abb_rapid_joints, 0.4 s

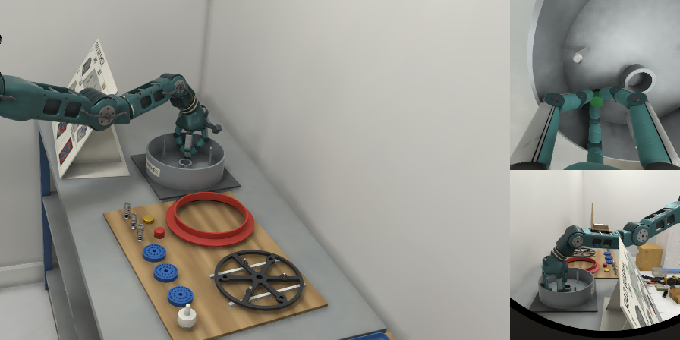R joints -28 60 38 -15 -60 -152, 662 283 35, 2 6 -100, -100 -7 -3, 13, tips 0 -11 150, 14 8 150, -15 9 151. Torso joints 583. Base. Camera 75 -1301 945, 40 78 -49, 91 -39 13
MoveAbsJ [-27.6,60.0,38.2,-15.4,-59.6,-151.9], vmax, fine, tool0;
g_MoveTo 13.3;
Set_thumb [0.0,-11.3,150.0];
Set_index [14.2,8.2,150.2];
Set_middle [-14.9,8.6,150.7];
Set_torso [583.0];
Set_base [0.0,0.0,0.0];

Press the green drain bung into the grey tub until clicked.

MoveAbsJ [-27.6,58.0,44.0,-14.8,-63.9,-153.1], vmax, fine, tool0;
g_MoveTo 15.1;
Set_thumb [0.0,-13.1,150.3];
Set_index [15.5,8.4,150.5];
Set_middle [-16.0,8.7,151.0];
Set_base [0.2,0.0,0.0];
